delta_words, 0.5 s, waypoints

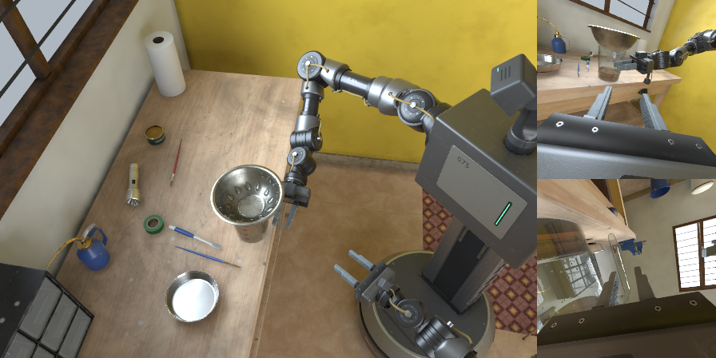R -25 1126 678, -33 21 -92, 94 0 -34, 28. L 148 1117 544, -69 6 72, 72 0 69, 50. Camera 2104, -4 80 60, 100 6 0

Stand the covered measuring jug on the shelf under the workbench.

R right 0 close 28
